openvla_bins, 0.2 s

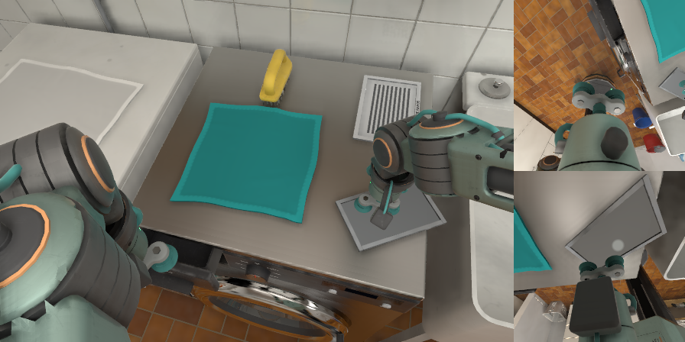R 220 64 644, 8 53 84, 99 7 -14, 40. L -128 111 400, 8 54 84, 87 -44 20, 40. Camera 1499, -8 -53 -84

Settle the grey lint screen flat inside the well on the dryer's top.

128 130 131 128 128 128 255 128 128 128 128 128 128 255
